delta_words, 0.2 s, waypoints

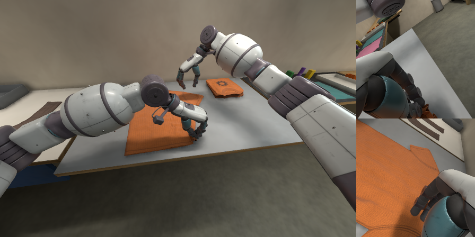R 65 325 660, 8 100 1, -99 8 -7, 42, tips 20 26 153, 30 88 155, 6 88 155. L 72 385 330, 13 99 2, -98 13 -14, 0, tips 21 -54 152, 31 -65 154, 6 -66 154. Base. Head -8 42. Camera 1227, 0 67 74, 100 0 0

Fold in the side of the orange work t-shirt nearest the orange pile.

R right 5 away 2 tipaway 1 cw 6 tipleft 1 open 5t501498500i500503500m500503500 L right 0t503481492i498514494m501507497 B500500500 E500500
